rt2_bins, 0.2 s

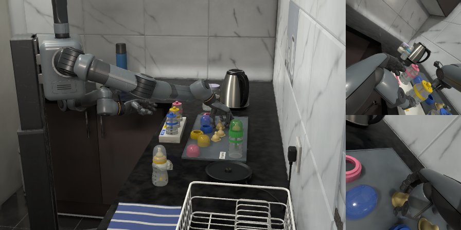R 750 -73 26, 0 1 -100, 100 -1 0, 44, tips 17 16 124, 26 77 125, 6 77 125, -13 40 67. L 428 -16 109, 90 -36 -25, -37 -93 0, 68, tips 16 -4 124, 27 -88 125, 6 -89 125, -13 -40 67. Base. Camera 138 -1927 727, 19 93 -32, 98 -20 -1

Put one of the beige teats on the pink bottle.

0 128 128 128 128 128 128 163 128 132 128 128 124 128 128 124 128 128 128 128 128 128 128 128 128 128 74 128 128 128 128 128 128 128 128 128 128 128 128 128 128 128
